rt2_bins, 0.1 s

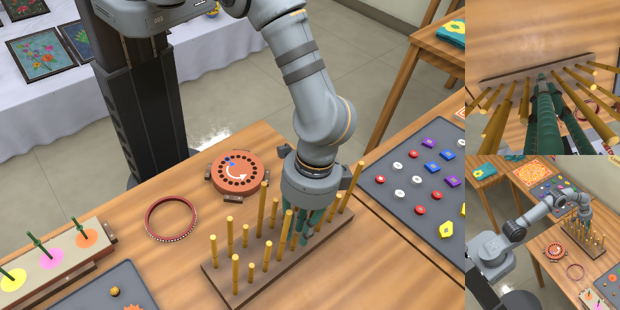R 708 -98 103, 7 -8 -99, 41 -90 10, 24. Base. Camera 879 -428 752, -49 44 -75, 67 74 -1

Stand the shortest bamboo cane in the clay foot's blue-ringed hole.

0 128 129 127 128 128 128 208 128 128 128
